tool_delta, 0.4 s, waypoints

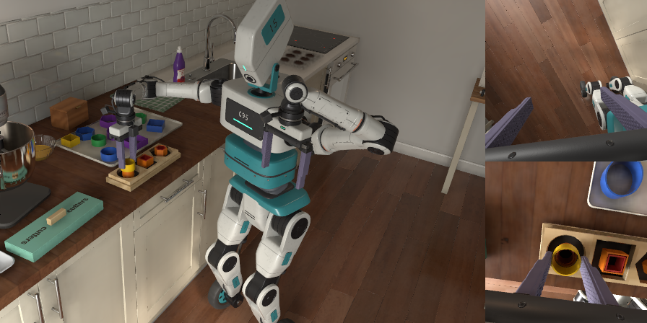R -359 936 1572, 0 100 0, 47 0 88, 53. L 172 706 1182, 0 100 0, -66 0 75, 128. Base. Camera 1017, 4 50 87, 100 -8 0

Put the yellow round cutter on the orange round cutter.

R500500510500500500492
